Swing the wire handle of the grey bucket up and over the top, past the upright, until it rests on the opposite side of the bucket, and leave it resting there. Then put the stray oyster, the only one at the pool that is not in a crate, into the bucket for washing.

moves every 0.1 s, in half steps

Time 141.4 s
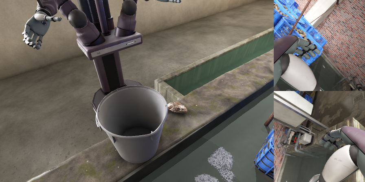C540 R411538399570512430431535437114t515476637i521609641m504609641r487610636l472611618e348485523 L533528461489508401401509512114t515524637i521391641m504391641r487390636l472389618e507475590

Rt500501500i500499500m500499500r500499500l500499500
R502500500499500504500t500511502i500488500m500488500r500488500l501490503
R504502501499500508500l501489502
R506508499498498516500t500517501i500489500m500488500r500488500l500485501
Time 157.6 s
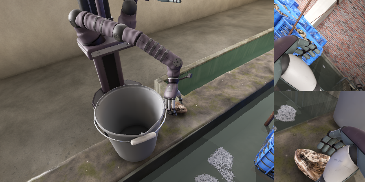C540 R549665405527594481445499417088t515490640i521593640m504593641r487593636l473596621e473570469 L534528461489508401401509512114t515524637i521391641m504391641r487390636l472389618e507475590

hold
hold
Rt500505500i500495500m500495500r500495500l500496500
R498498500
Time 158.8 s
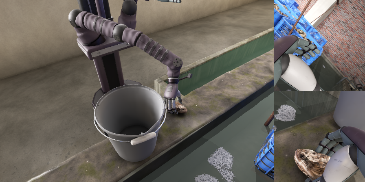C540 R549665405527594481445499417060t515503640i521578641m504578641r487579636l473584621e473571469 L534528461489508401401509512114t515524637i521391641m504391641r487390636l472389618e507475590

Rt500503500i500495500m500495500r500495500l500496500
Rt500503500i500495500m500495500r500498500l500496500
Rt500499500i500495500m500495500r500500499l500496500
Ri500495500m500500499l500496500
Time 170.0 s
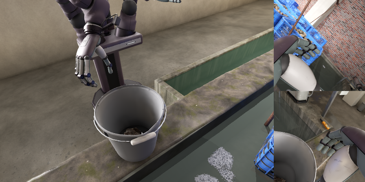C540 R464576368518598489448500415077t515496639i521588641m504589641r487589636l472592621e406491458 L533528461489508401401509512114t515524637i521391641m504391641r487390636l472389618e507475590

done
